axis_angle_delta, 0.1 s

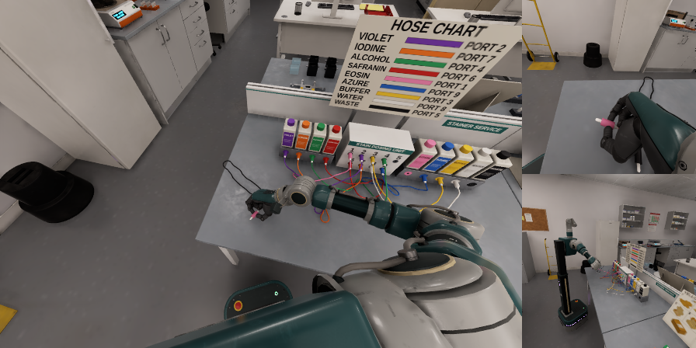R 373 -66 864, -26 37 -89, 83 55 -1, 1, tips 18 34 106, 18 58 108, 6 44 65, -10 40 58, -21 40 53. Base. Head -15 56. Camera 121 -23 1515, 54 -14 -83, -26 -97 0

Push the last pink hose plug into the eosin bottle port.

position: 0.1 0.1 0.4; rotation: 0.72 0.43 0.54 0.1; gripper: 0.0; thumb: 0.1 0.7 -0.3; index: 0.1 -0.7 -0.4; middle: 0.0 0.0 -0.2; ring: 0.0 0.1 -0.2; little: 0.0 0.0 -0.1
base: 0.0 0.0 0.0
